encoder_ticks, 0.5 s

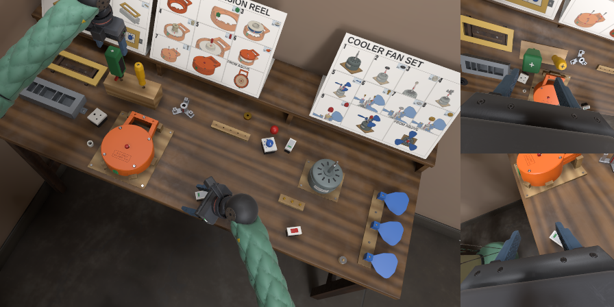R joints 25 32 -41 110 -110 68 -39, 671 -23 101, 7 72 -69, 99 -11 -1, 72. L joints 57 35 -38 75 -127 106 24, 948 393 267, 4 -2 -100, 7 -100 2, 72. Torso joints 812. Base. Camera 350 -184 1201, 42 10 -90, 41 -91 9
2327,2416,1586,3301,792,2821,1602,72,2696,2446,1619,2896,608,3259,2327,72,812,0,0,2048

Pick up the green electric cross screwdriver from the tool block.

2327,2416,1587,3302,792,2821,1603,72,2737,2455,1553,2835,645,3239,2337,72,812,0,0,2048
